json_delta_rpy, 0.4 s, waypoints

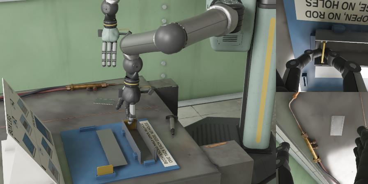R 558 -3 654, 0 0 -100, 0 100 0, 126, tips 0 -75 145, 23 74 147, 0 74 147, -23 74 147. L 439 324 513, 7 8 -99, -39 92 5, 0, tips 0 10 146, 23 -104 128, 0 -6 144, -23 -103 129. Base. Camera 238 1800 1330, 10 -90 -42, -99 -11 -1

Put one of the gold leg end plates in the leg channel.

{"right": {"position": {"x": -0.1, "y": 0.1, "z": 0.1}, "rotation": {"roll": 0.0, "pitch": -0.1, "yaw": 0.0}}, "left": {"position": {"x": 0.0, "y": 0.1, "z": 0.1}, "grip": 0.18, "thumb": {"thumb_x": 0.0, "thumb_y": 13.3, "thumb_z": -1.3}, "index": {"index_x": 0.0, "index_y": 0.1, "index_z": 0.1}, "middle": {"middle_x": 0.0, "middle_y": -12.3, "middle_z": 1.1}, "ring": {"ring_x": 0.0, "ring_y": -2.0, "ring_z": -2.0}}}
